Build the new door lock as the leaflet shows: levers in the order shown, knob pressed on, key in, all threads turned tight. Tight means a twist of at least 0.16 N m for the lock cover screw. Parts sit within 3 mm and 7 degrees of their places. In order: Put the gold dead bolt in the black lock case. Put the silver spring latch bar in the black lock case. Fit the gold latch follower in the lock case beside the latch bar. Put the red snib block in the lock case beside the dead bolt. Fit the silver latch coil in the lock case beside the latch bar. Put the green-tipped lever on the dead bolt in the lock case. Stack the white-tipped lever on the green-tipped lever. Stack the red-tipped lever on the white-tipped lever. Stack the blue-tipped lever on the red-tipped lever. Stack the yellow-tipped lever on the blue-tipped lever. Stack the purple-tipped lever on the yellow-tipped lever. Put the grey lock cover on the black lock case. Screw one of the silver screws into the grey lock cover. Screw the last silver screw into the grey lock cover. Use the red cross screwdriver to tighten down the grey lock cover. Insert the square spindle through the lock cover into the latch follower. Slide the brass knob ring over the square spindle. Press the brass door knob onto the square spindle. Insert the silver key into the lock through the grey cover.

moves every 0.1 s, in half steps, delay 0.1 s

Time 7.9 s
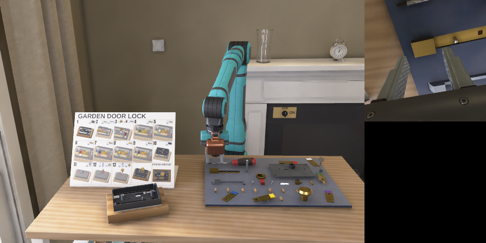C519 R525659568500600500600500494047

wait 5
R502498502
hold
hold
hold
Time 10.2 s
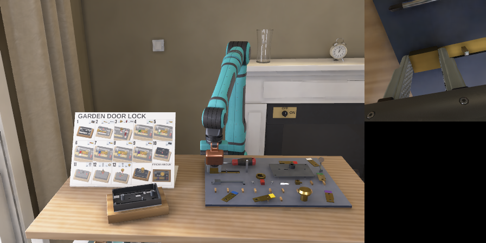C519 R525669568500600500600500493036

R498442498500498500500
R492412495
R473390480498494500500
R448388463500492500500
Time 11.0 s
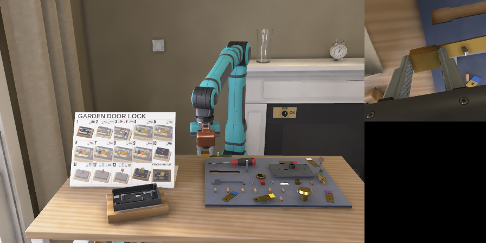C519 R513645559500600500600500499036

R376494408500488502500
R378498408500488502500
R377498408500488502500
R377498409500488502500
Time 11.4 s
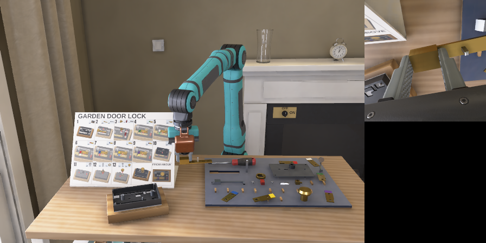C519 R491644543500600500600500505036

R378498407498488502500
R378498409498488502500
R379498408498488500500
R379498408500488500500
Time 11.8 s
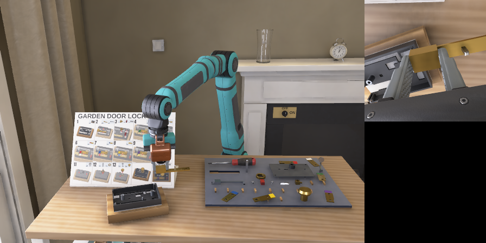C519 R472644528500600500599500512036

R380502408500488500500
R381506410500490502500
R391516417500492502500
R406522428
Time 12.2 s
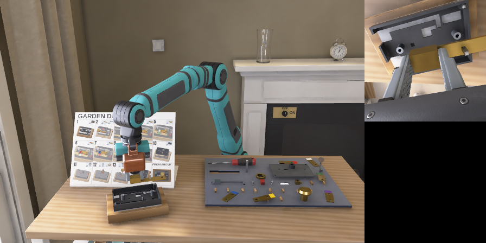C519 R449645510501600500598499520036

R438530452
R466530476
R489520494
hold
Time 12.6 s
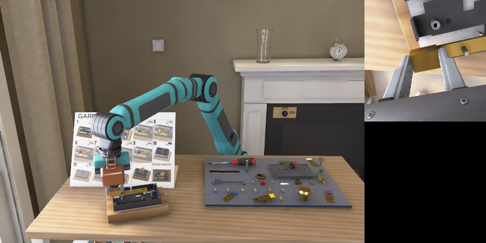C519 R435650500500600500598500521036

R502500500
hold
hold
hold
hold
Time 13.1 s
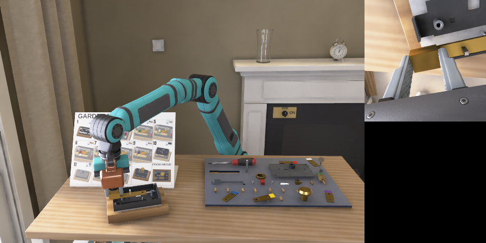C519 R435651500500600500598500521036

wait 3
R502496502
R499498504
R499502504
R499506504
R502508502
R502508502
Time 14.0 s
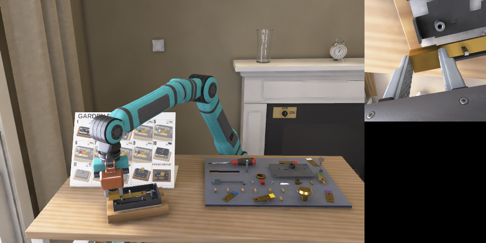C519 R434653500500600500598500521036

R502508500
R502508500
R504508501
R503508503
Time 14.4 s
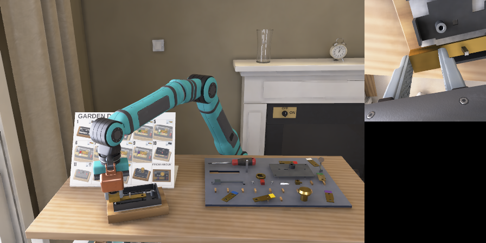C519 R434655500500600500598500521036

R503508503
R502508502
R502508502
R502508502
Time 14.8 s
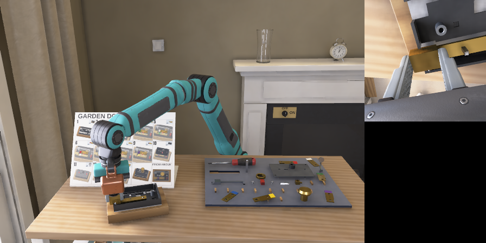C519 R435657500500600500598500521036

R502508502
R502508500
R502508500
R502508502
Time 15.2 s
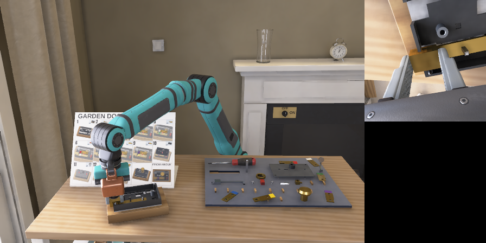C519 R435659500500600500598500521036

R502506502
hold
hold
hold
R502498502500500500510
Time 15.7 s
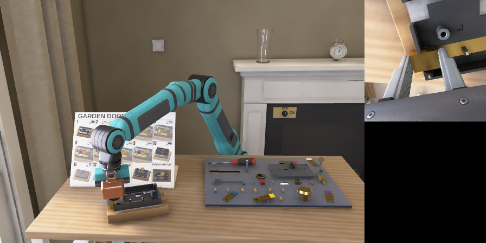C519 R434661500500600500598500521036

R502498502500500500505
hold
R502496500
R504484501
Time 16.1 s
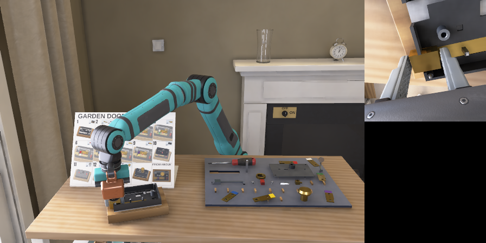C519 R434661500500600500598500521041

R504466501
R513454507500498500500
R529458517500494500500
R559470531500484500496
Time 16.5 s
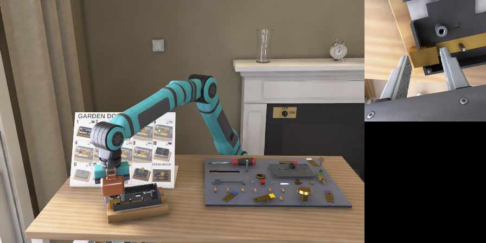C519 R435657500500600500598500522041

R593482550500470500500
R622490564500456502493
R637494572498442499500
R642496572500436500496
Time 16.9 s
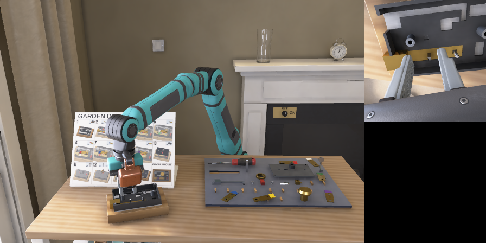C519 R448654507500600500593500536034

R640496574501432498500
R640498574500432500500
R640496574500430500500
R642496575500432500500
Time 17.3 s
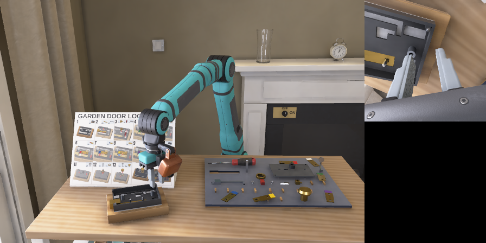C519 R469654518499600500576500565030

R643496573502432499500
R641498573501432497500
R640498574501434497500
R633506571501442497500
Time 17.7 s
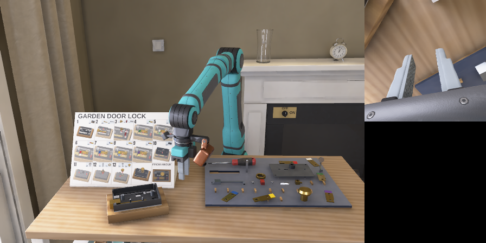C519 R496654532499600500538501592030

R621516564501456498500
R594528548502470498500
R559534530
R527530513500494500500
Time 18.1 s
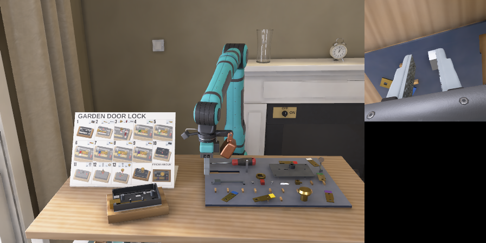C519 R516655542500600500511500599030

hold
hold
hold
hold
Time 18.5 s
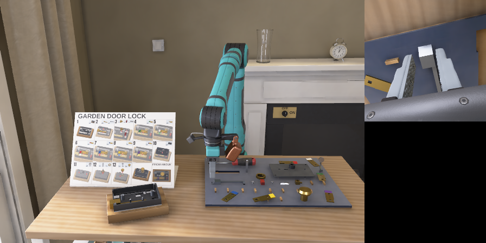C519 R521660545499600500507500600030

hold
hold
R498500500
hold
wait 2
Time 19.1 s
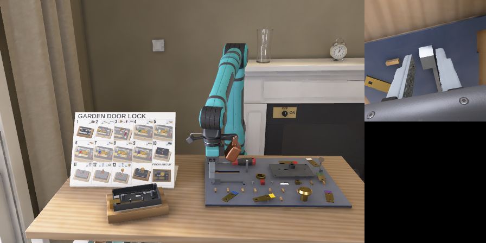C519 R521661545500600500507500600030

R502496502
hold
R502504502
R500516502
R500528502
R498538502
R500536502
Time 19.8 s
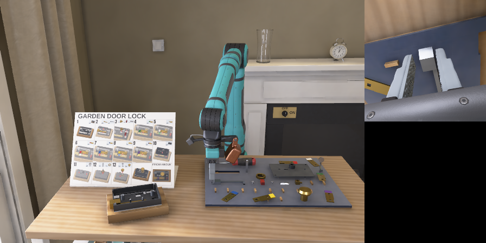C519 R521663545500600500507500600030

R500528502
R500516502
hold
hold
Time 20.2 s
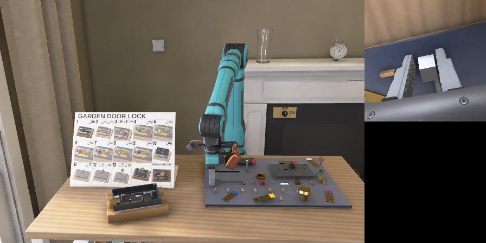C519 R520669545500600500507500600030

hold
R502498502500500500470
hold
hold
hold
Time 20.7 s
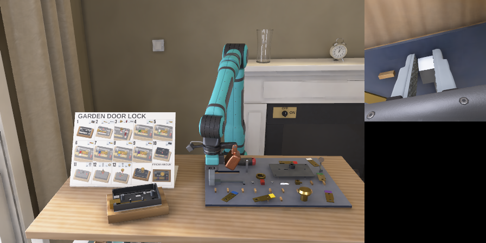C519 R520669545500600500507500600022

R500492502
R500482502
R500460502
R500430502
R494400500500498498500
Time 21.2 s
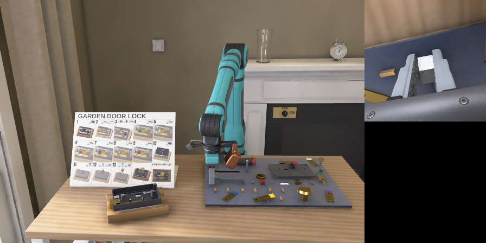C519 R520667545500600500507500600021

R484374499500496498500
R462366494500494500500
R435372492500492500500
R405396488500490500500
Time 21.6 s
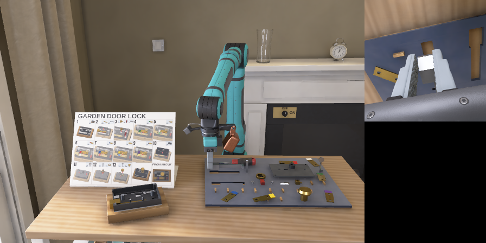C519 R518648544500600500505500600021

R382426488500490500500
R364456484500490500500
R356478482500490502500
R352494476500490502500
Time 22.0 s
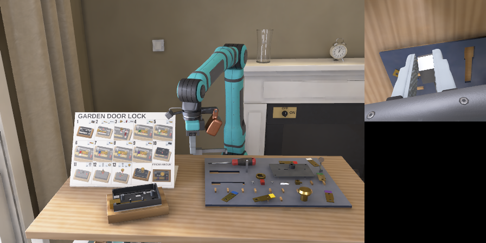C519 R499633542501600500499500600021

R353498469500490502500
R356500461500488502500
R359500453500488502500
R362500445500488502500
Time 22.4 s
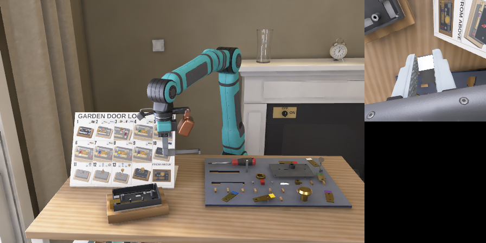C519 R477632538501600500493500600021

R364498438500490502500
R367500434500490500500
R370504430500490500500
R379522432500490500500
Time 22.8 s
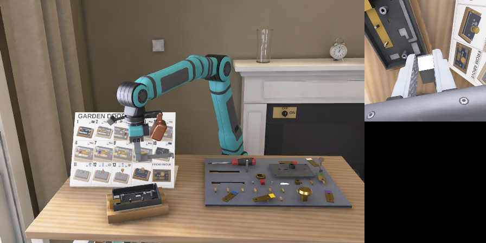C519 R453632528500600500486500599021

R393546438500490502500
R419572453500492502500
R448588472500494502500
R474586486
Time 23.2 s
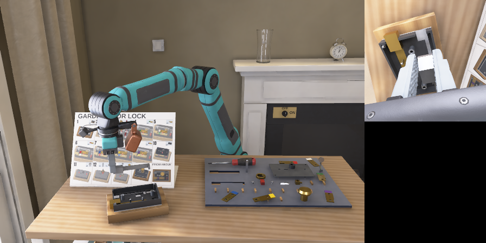C519 R430639515501600500480500598021

R493570496
R500542500
hold
R504502501
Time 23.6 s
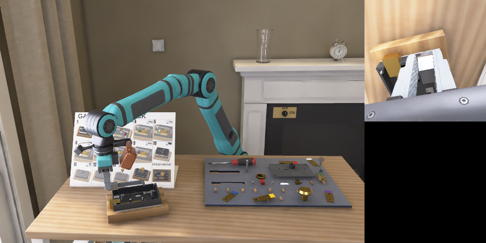C519 R427652513500600500478500598021

hold
hold
R502496502
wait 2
R503496503
hold
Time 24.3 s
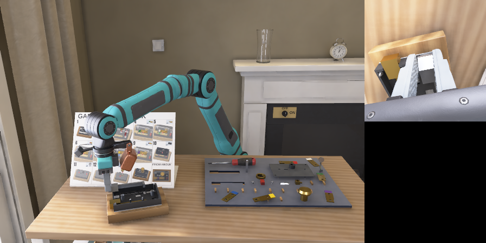C519 R427654514500600500478500598021

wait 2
R502498502500498500500
R502502502
R502506502
R504508501
